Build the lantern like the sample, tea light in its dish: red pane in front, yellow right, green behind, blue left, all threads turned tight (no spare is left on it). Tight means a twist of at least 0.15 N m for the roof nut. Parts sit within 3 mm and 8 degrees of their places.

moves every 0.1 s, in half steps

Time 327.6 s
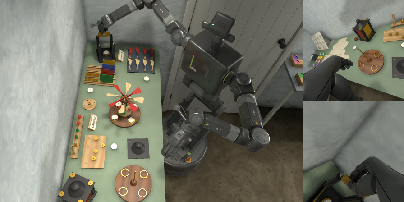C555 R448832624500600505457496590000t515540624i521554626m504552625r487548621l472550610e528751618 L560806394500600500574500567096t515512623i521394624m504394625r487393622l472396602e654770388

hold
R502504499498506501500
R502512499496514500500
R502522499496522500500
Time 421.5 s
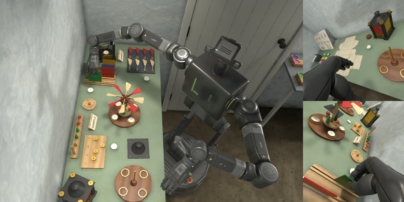C555 R446852547500600501497501400000t515540624i520554625m504554625r488553622l472552609e512773563 L559807352500600500574500567096t515512623i521394624m504394625r487393622l472396602e653770346

R503462501500500500500
R503450501l501499500
R502434504
R501416506i499491497
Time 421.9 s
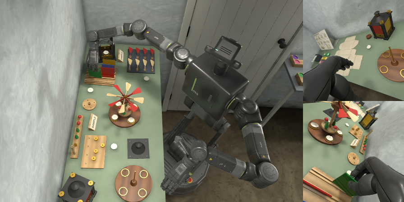C555 R446841547500600501497501400000t516541624i521555625m504554625r488552622l473551609e515770567 L559806352500600500574500567096t515512623i521394624m504394625r487393622l472396602e653770346

R502404517500502500500t500513496
R501404529499508498500
R501418538498520501500
R501436542498532501500
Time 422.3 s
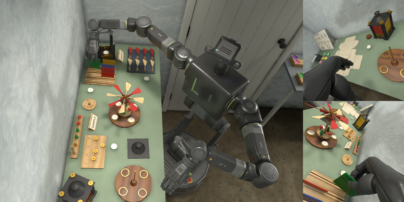C555 R446825552500600500490500400000t516541624i521555626m504554625r488552622l473551609e520768571 L559806352500600500574500567096t515512623i521394624m504394625r487393622l472396602e653770346

R503450550498538501500
R501460555498538501500e532506524 Le496500502
R500468563499538503500
R498472564499538503500
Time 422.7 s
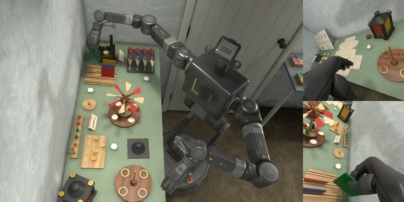C555 R446816565498600499461498408000t516541624i521555626m504554625r488552622l473551609e527768577 L559806352500600500574500567096t515512623i521394624m504394625r487393622l472396602e653770346

R499474565500538500500
R499474565500540500500
R500474567501540502500
R499474565499538503500
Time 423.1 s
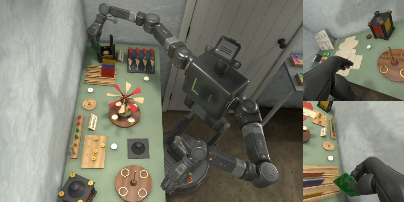C555 R445812579498600499438498422000t516541624i521555626m504554625r488552622l473551609e532768580 L559806352500600500574500567096t515512623i521394624m504394625r487393622l472396602e653770346

R500474567499538503500
R499474565501538502500
R500476563502538504500
R499478561502538504500
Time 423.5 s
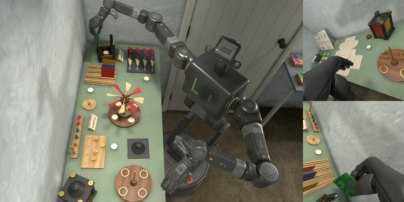C555 R445807593496600499419496441000t516541624i521555626m504554625r488552622l473551609e535767582 L559806352500600500574500567096t515512623i521394624m504394625r487393622l472396602e653770346

R498482555501538502500
R500490549501538502500
R500500545501532502500
R499512538501522502500
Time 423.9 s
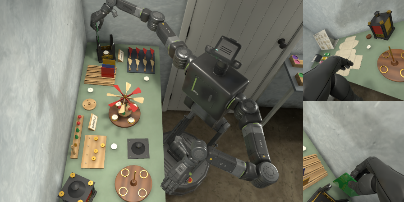C555 R444806602495600501408495461000t516541624i521555626m504554625r488552622l473551609e538766584 L559806352500600500574500567096t515512623i521394624m504394625r487393622l472396602e653770346

R500524527
R500526513
R499516503
R499504498
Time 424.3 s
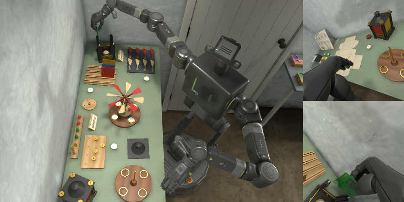C555 R444811606494600501407495465000t516541624i521555626m504554625r488552622l473551609e537767583 L559806352500600500574500567096t515512623i521394624m504394625r487393622l472396602e653770346

hold
hold
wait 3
R500498496
Rt499512495i499490496r500498499
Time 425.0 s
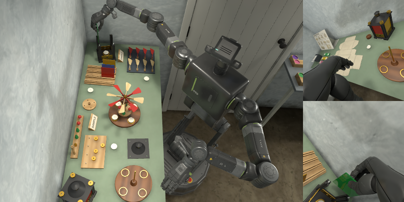C555 R444811606494600501407495464000t515541624i521555626m504554625r488552622l473551609e537767583 L559806352500600500574500567096t515512623i521394624m504394625r487393622l472396602e653770346

hold
hold
R501500497498498496500
R501502497496494496500
R501504497496494496500
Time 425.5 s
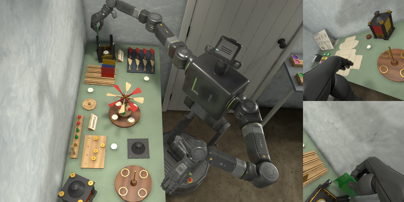C555 R444812606496600499407496462000t515541624i520555625m504554625r488551621l473551609e535768582 L559806352500600500574500567096t515512623i521394624m504394625r487393622l472396602e653770346

R501506497498496496500
R501508497
R501510497
R504510498
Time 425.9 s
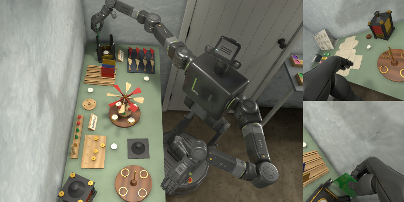C555 R444814606498600498408497461000t515541624i520555625m504554625r488551621l473551609e533768581 L559806352500600500574500567096t515512623i521394624m504394625r487393622l472396602e653770346

R503510496
R501506497
hold
hold
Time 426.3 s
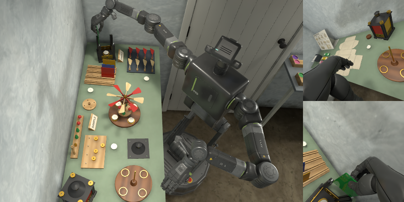C555 R444816606498600498408497461000t515541624i520555625m504554625r488551621l473551609e533769581 L559806352500600500574500567096t515512623i521394624m504394625r487393622l472396602e653770346

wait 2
R503500496i500490496m501498499
R503502496
R501504497
R501504497
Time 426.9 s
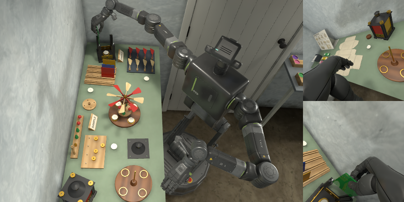C555 R444817606498600498408497461000t515541624i521555625m505554625r488552622l473551609e534769581 L559806352500600500574500567096t515512623i521394624m504394625r487393622l472396602e653770346

R501504497
R501504497
R501504497
R501504497
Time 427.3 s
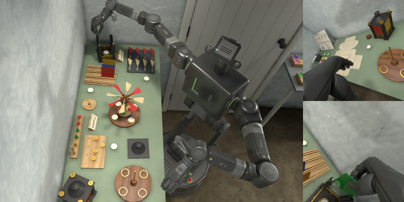C555 R444818606498600498408497461000t515541624i521555625m505554625r488552622l473551609e533769581 L559806352500600500574500567096t515512623i521394624m504394625r487393622l472396602e653770346

hold
hold
hold
R501510497
R500524496500502500500
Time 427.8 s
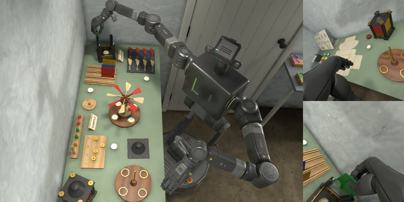C555 R444820606498600498408497461000t515541624i521555625m505554625r488552622l473551609e533770581 L559806352500600500574500567096t515512623i521394624m504394625r487393622l472396602e653770346

R500534496
R501536497503502501500
R501546497m500499500
R501556497
